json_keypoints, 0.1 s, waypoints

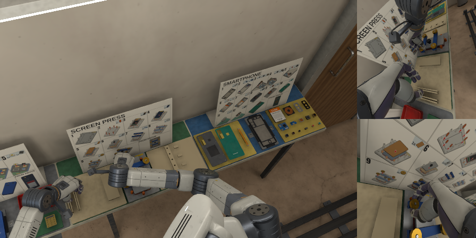R 539 62 62, 0 0 -100, 90 -43 0, 25, tips 14 27 124, 24 66 125, 6 67 125, -10 43 56, -22 42 51. L 479 266 118, 0 0 -100, -57 82 0, 26, tips 15 -26 124, 24 -68 125, 7 -67 125, -10 -41 66, -21 -39 59. Base. Camera -12 158 1404, 44 -27 -86, -40 -91 8
{"right": {"points": [538.9, 61.2, 181.9, 518.8, 71.2, 61.9, 559.3, 52.0, 61.9], "thumb": [13.7, 26.6, 124.3], "index": [24.3, 65.8, 125.3], "middle": [6.0, 67.2, 125.3], "ring": [-9.9, 42.7, 55.9], "little": [-21.9, 41.8, 50.8]}, "left": {"points": [479.2, 265.6, 238.4, 465.6, 284.5, 118.5, 492.1, 246.6, 118.4], "thumb": [14.6, -26.2, 124.4], "index": [23.8, -67.6, 125.3], "middle": [6.7, -67.4, 124.8], "ring": [-10.3, -40.6, 65.6], "little": [-21.2, -39.4, 59.3]}, "base": [0.0, 0.0, 0.000]}

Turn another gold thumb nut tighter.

{"right": {"points": [538.9, 61.8, 181.2, 516.5, 72.2, 61.3, 561.1, 51.6, 61.2], "thumb": [13.6, 24.0, 124.3], "index": [24.2, 68.6, 125.4], "middle": [6.3, 70.2, 125.4], "ring": [-10.1, 42.1, 56.5], "little": [-21.5, 41.8, 50.8]}, "left": {"points": [478.7, 265.9, 238.0, 464.7, 284.9, 118.1, 492.3, 246.9, 118.0], "thumb": [14.7, -26.3, 124.4], "index": [23.7, -66.7, 125.3], "middle": [6.8, -67.1, 124.8], "ring": [-10.3, -40.6, 65.4], "little": [-20.9, -39.5, 59.4]}, "base": [0.0, -0.5, 0.000]}
